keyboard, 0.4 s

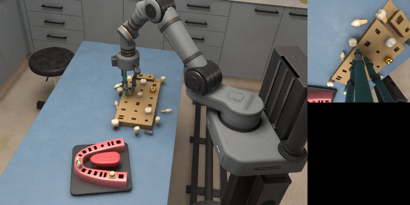R -70 955 1226, 0 100 0, 31 0 95, 33. Base. Camera 1869, 3 64 77, 100 -5 0

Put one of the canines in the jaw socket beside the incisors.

> f12 x33
